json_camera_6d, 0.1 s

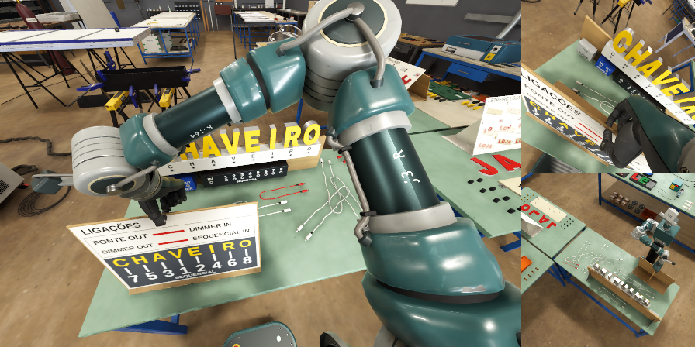R -222 107 413, 5 87 49, -18 -47 86, 0, tips 17 36 107, 19 52 109, 6 45 63, -10 42 56, -22 42 51. Base. Head -11 46. Camera 666, 0 -70 -72
{"arm": {"position": [-0.222, 0.107, 0.413], "rotation": [-0.982, 0.135, -0.134, -0.183, -0.475, 0.861], "gripper": 0.000, "thumb": [0.017, 0.036, 0.107], "index": [0.019, 0.052, 0.109], "middle": [0.006, 0.045, 0.063], "ring": [-0.010, 0.042, 0.056], "little": [-0.022, 0.042, 0.051]}, "base": [0.000, 0.000, 0.000], "head": [-0.200, 0.799]}

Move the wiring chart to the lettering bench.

{"arm": {"position": [-0.218, 0.103, 0.380], "rotation": [-0.982, 0.135, -0.134, -0.186, -0.538, 0.822], "gripper": 0.000, "thumb": [0.021, 0.057, 0.093], "index": [0.024, 0.032, 0.092], "middle": [0.006, 0.045, 0.063], "ring": [-0.011, 0.042, 0.056], "little": [-0.021, 0.041, 0.052]}, "base": [0.000, 0.000, 0.000], "head": [-0.199, 0.799]}
